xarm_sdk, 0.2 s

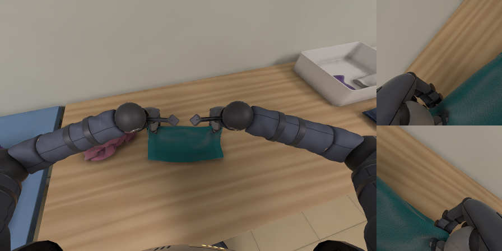R 493 -98 903, -1 -1 -100, 99 10 -1, 2, tips 18 41 123, 22 58 126, 5 58 125, -13 52 122, -28 53 109. L 490 121 905, -1 1 -100, -100 6 1, 4, tips 16 -41 123, 21 -60 125, 4 -60 125, -13 -55 122, -28 -57 109. Base. Head 0 53. Camera 125 0 1413, 61 0 -80, 0 -100 0
right.set_servo_cartesian([493.2, -98.2, 903.2, -179.3, 0.3, 95.8])
right.set_gripper_position(18)
right.move_thumb(17.8, 40.9, 122.8)
right.move_index(22.3, 58.4, 126.0)
right.move_middle(4.5, 57.5, 125.2)
right.move_ring(-12.7, 52.0, 122.1)
right.move_little(-28.0, 53.3, 109.3)
left.set_servo_cartesian([489.6, 120.7, 904.5, 179.7, 0.4, -93.6])
left.set_gripper_position(39)
left.move_thumb(16.0, -41.0, 122.6)
left.move_index(21.0, -60.5, 125.4)
left.move_middle(3.9, -60.4, 124.9)
left.move_ring(-12.7, -55.0, 122.2)
left.move_little(-28.1, -56.9, 109.2)
base.move(0.0, 0.0, 0.0)
head.move(-0.1, 52.7)

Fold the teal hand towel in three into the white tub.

right.set_servo_cartesian([493.7, -99.0, 924.9, -179.9, -0.2, 95.3])
right.set_gripper_position(0)
right.move_thumb(18.5, 66.4, 110.4)
right.move_index(19.5, 40.1, 118.6)
right.move_middle(4.7, 48.3, 120.9)
right.move_ring(-12.7, 52.3, 121.9)
right.move_little(-27.9, 53.2, 109.3)
left.set_servo_cartesian([490.0, 120.2, 926.9, 179.7, 0.4, -93.6])
left.set_gripper_position(0)
left.move_thumb(18.6, -65.8, 110.5)
left.move_index(19.7, -43.5, 119.0)
left.move_middle(4.7, -53.0, 121.6)
left.move_ring(-12.6, -54.5, 122.0)
left.move_little(-27.9, -57.7, 109.2)
base.move(-0.2, 0.0, 0.0)
head.move(-0.1, 52.8)
